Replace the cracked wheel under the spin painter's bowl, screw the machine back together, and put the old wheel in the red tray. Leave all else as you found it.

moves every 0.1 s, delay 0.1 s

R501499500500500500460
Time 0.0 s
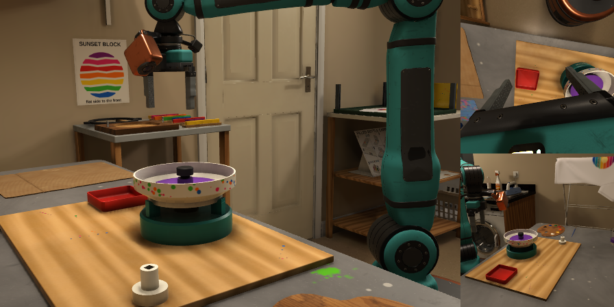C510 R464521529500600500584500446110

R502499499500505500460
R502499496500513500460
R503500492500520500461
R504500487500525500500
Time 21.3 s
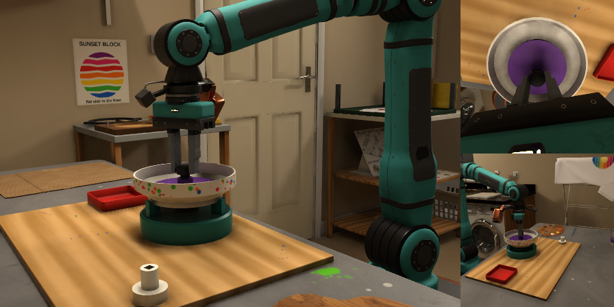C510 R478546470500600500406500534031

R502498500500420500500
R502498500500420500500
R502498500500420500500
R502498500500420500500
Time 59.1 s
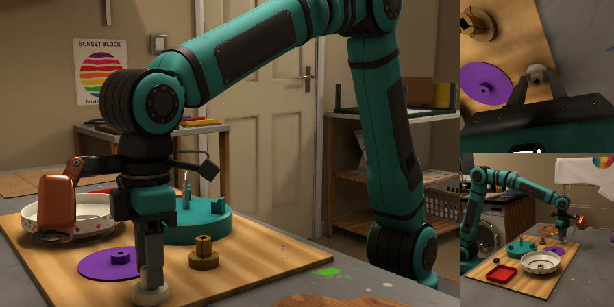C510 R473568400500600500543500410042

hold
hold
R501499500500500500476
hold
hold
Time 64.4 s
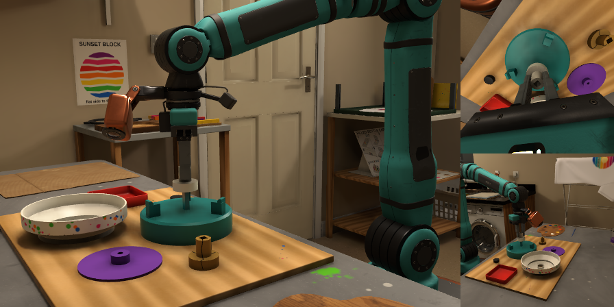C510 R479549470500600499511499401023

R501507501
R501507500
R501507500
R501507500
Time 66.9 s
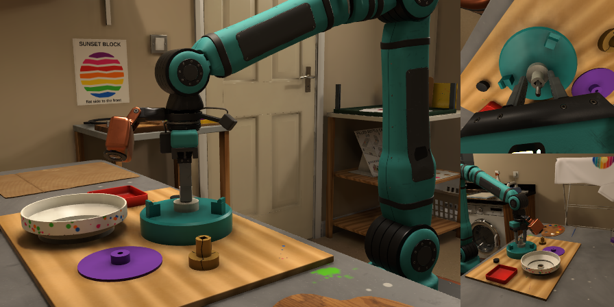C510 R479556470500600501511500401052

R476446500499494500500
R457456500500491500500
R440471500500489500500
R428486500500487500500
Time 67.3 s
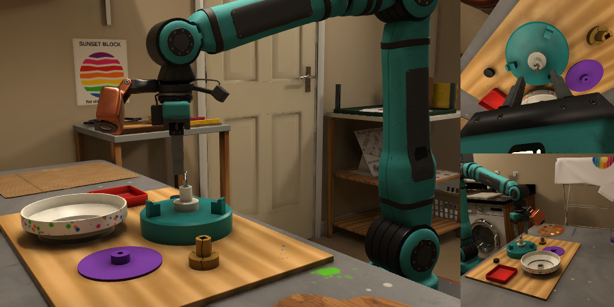C510 R469542469500600500518500402052

R423494500500487500500
R421497500500486500500
R422503500500486501500
R424510500500486501500
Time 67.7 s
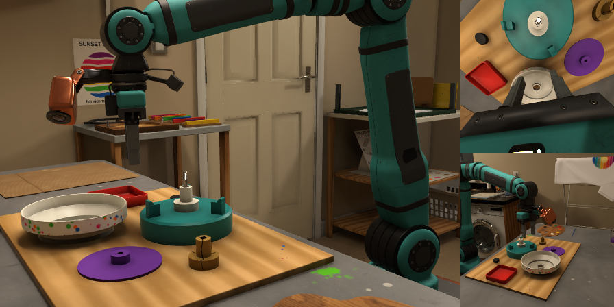C510 R448540469501600500530500405052

R434524501500488501500
R449539501500491501500
R467546501
R483542500
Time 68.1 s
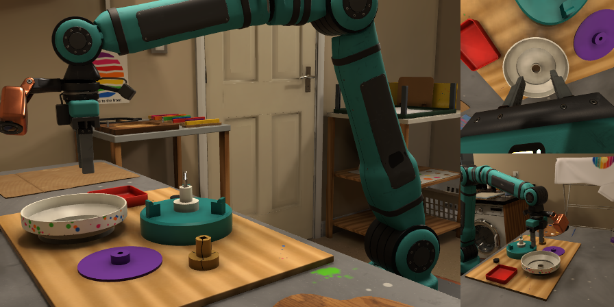C510 R429548469500600500541500409052

R493531500
hold
hold
hold
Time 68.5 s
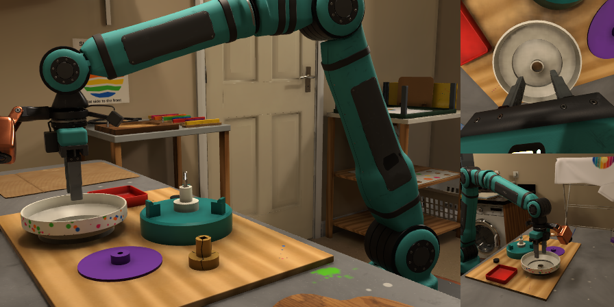C510 R426558469500600500543500410052

hold
hold
R501508501
R501518501
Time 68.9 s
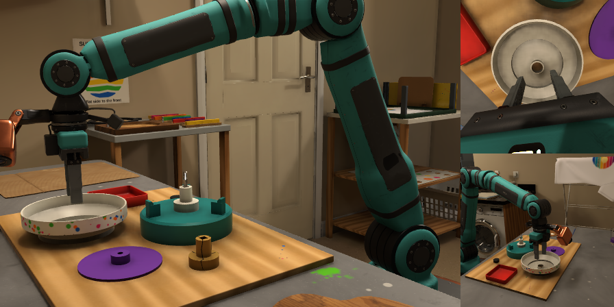C510 R426558469500600500543500410052

R501530501
R501537500
R501535500
R501529500
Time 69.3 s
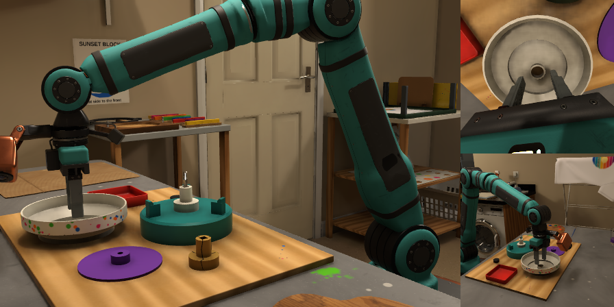C510 R425568469500600500543500410052

R501517500
hold
R501502500
hold
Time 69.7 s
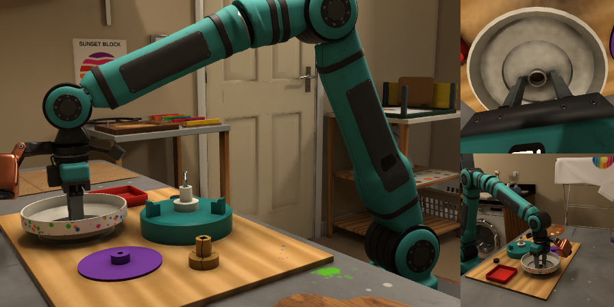C510 R425573469500600500543500410052

R501499500500500500479
hold
hold
hold
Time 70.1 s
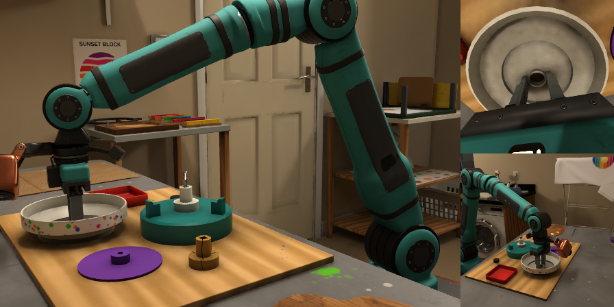C510 R425573469500600500543500410035

hold
R501498501500500500495
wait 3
R501488500
R502476500
R503456500
R506441500
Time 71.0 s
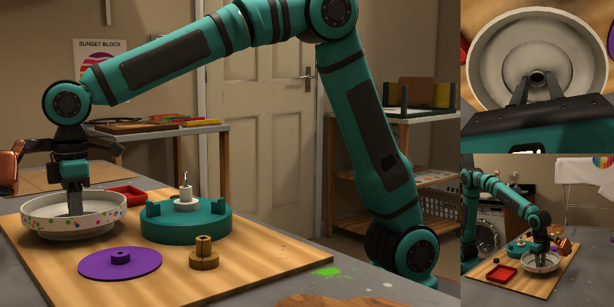C510 R426566469500600500543500410035

R514431500
R524429500
R539435500
R552444500
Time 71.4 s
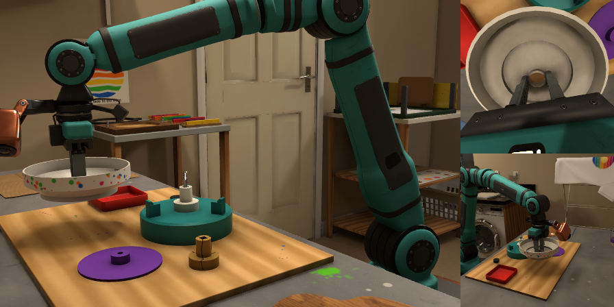C510 R431549469500600500543500410035

R564459500
R571472500
R576484501
R578492501
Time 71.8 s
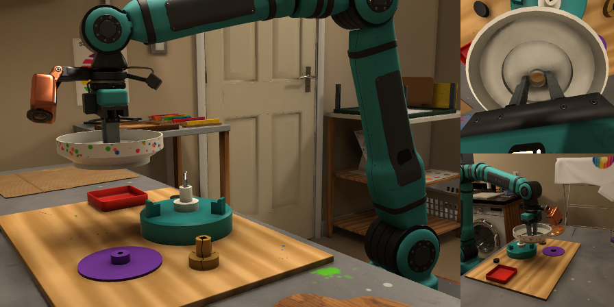C510 R450538469499600500543500410035

R580496501
R577501501
R563515501
R544530500
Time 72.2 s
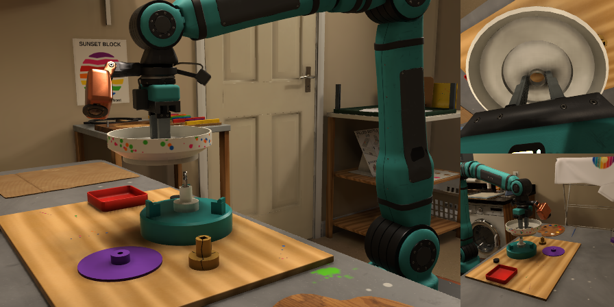C510 R472539470499600500543501410035

R525537500
R512534500
R505522500
hold
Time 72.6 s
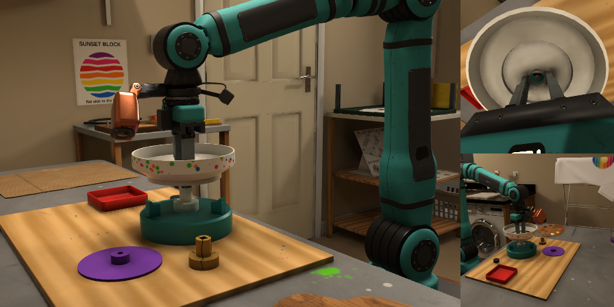C510 R478549470500600500543500410035

hold
hold
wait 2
R501501500
R502503500
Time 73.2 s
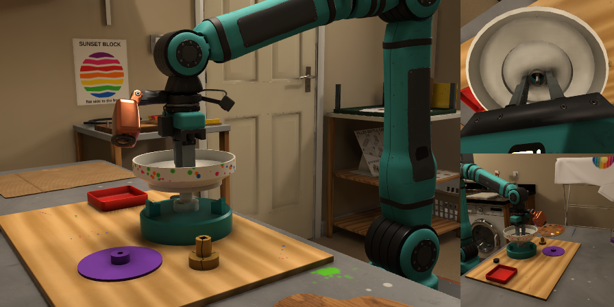C510 R478551470500600500543500410035

R502505500
R501506500
R501506500
R501507501
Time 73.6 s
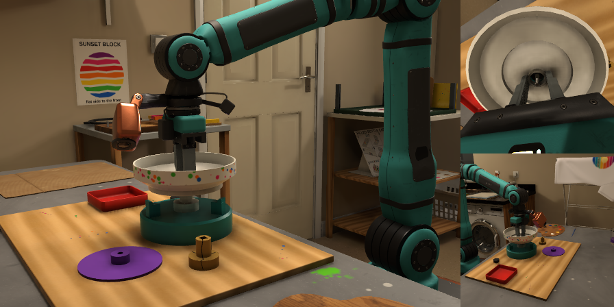C510 R478552469500600500543500410035

R501507501
R502507501
R501506500
R501506500
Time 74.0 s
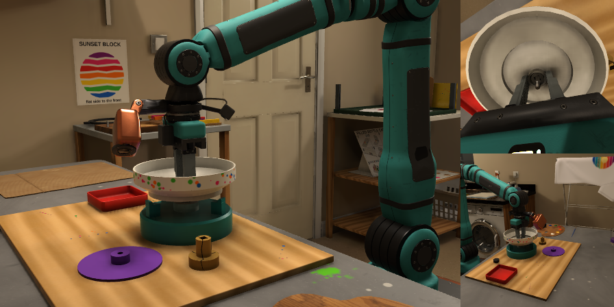C510 R478555470500600500543500410035

R501506500
R501506500
hold
hold
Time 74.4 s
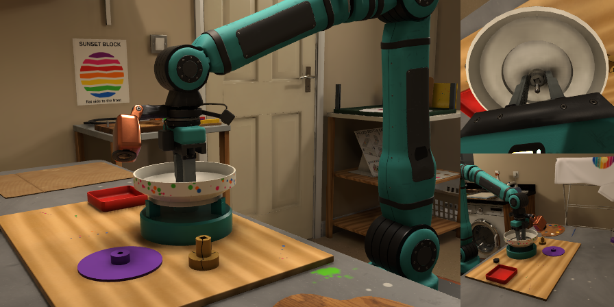C510 R478557470500600500543500410035

hold
R501500500500500500517
hold
hold
hold
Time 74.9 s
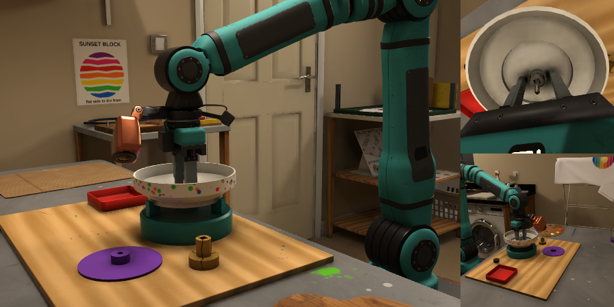C510 R478558469500600500543500410052

R502497501
R502487501
R502474501500500500494
R501454499
R498439496
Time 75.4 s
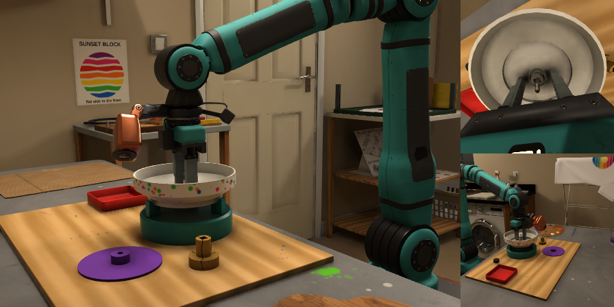C510 R478554470500600500543500410046

R492433485
R485436472
R475452455
R468470443
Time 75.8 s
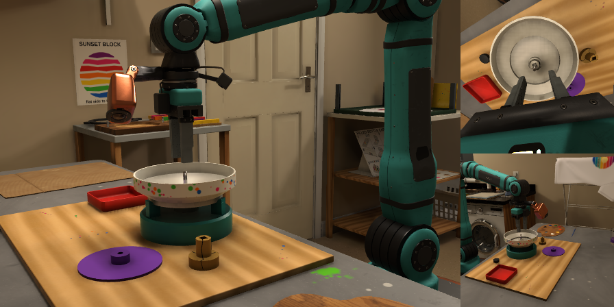C510 R476535465500600500543500410046

R464489434
R462504431
R464520433
R467534439
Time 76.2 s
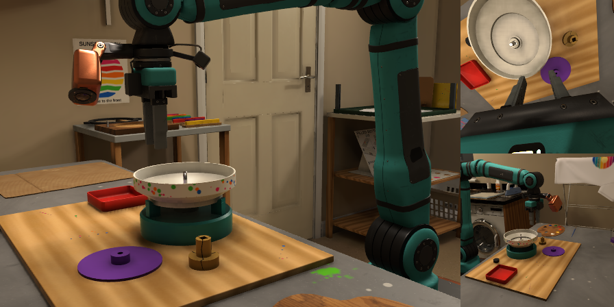C510 R465531446500600501543501410046

R473550451
R480562462
R488569477
R494570487
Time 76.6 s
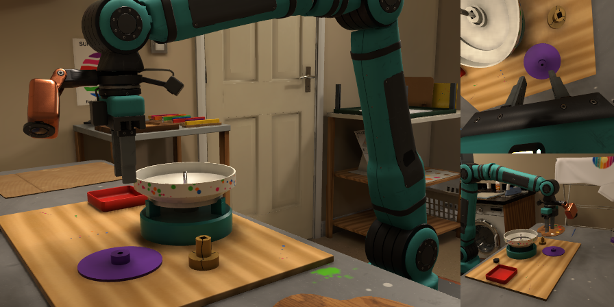C510 R457546431501600501543501410046

R498559494
R501545498
R501527499
hold
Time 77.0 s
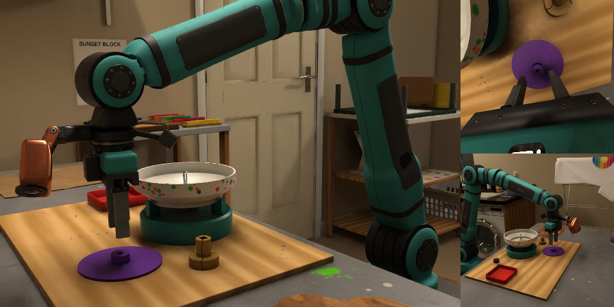C510 R456564429500600501543500410046

R501504500
hold
hold
R501506501
R501513501
